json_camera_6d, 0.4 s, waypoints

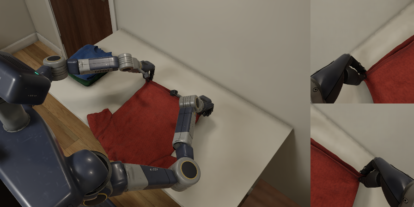R 210 40 1329, 7 58 82, 65 -65 40, 0, tips 14 43 124, 22 52 126, 5 52 126, -12 47 122, -27 48 109. L -31 -127 1467, 7 58 81, -68 62 -39, 0, tips 15 -40 124, 22 -51 126, 7 -50 127, -13 -47 122, -27 -49 109. Base. Camera 1897, 0 -64 -77
{"right": {"position": [0.210, 0.040, 1.329], "rotation": [-0.761, -0.499, 0.414, 0.645, -0.648, 0.405], "gripper": 0.000, "thumb": [0.014, 0.043, 0.124], "index": [0.022, 0.052, 0.126], "middle": [0.005, 0.052, 0.126], "ring": [-0.012, 0.047, 0.122], "little": [-0.027, 0.048, 0.109]}, "left": {"position": [-0.031, -0.127, 1.467], "rotation": [0.731, 0.523, -0.438, -0.679, 0.624, -0.387], "gripper": 0.000, "thumb": [0.015, -0.040, 0.124], "index": [0.022, -0.051, 0.126], "middle": [0.007, -0.050, 0.127], "ring": [-0.013, -0.047, 0.122], "little": [-0.027, -0.049, 0.109]}, "base": [0.000, 0.000, 0.000]}

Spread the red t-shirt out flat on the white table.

{"right": {"position": [0.209, 0.040, 1.328], "rotation": [-0.761, -0.499, 0.414, 0.645, -0.649, 0.404], "gripper": 0.000, "thumb": [0.019, 0.078, 0.105], "index": [0.019, 0.030, 0.116], "middle": [0.005, 0.040, 0.120], "ring": [-0.012, 0.047, 0.122], "little": [-0.027, 0.048, 0.109]}, "left": {"position": [-0.031, -0.127, 1.466], "rotation": [0.731, 0.524, -0.438, -0.679, 0.624, -0.386], "gripper": 0.000, "thumb": [0.020, -0.075, 0.106], "index": [0.019, -0.030, 0.116], "middle": [0.005, -0.037, 0.119], "ring": [-0.013, -0.048, 0.122], "little": [-0.028, -0.050, 0.109]}, "base": [0.062, 0.001, 0.001]}
